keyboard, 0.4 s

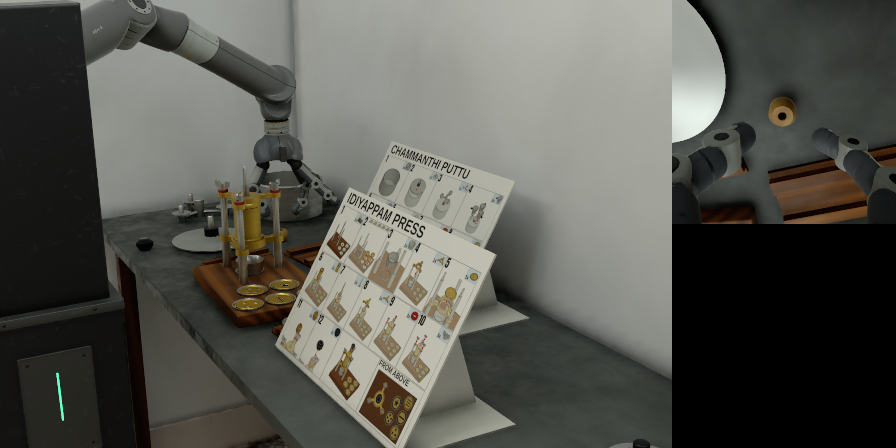R -143 573 2075, 0 100 0, 97 0 26, 48, tips 0 -37 176, 30 125 157, 0 35 178, -30 123 159. Base. Camera 1437, -1 29 96, 100 3 0

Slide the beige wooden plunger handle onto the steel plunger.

> d1 f43 s1 x1
